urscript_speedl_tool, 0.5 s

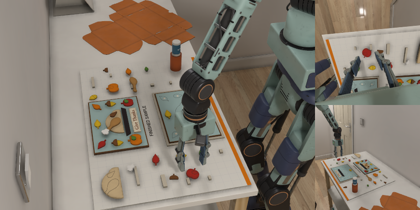R 95 950 834, 0 100 0, -93 0 -36, 56. Base. Camera 1018, 0 66 75, 100 1 0

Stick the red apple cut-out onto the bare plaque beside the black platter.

speedl(in_tool([0.008, -0.014, -0.001, -0.01, 0.00, -1.75]), a=5)
rq_move(161)
set_base([0.000, 0.000, 0.000])
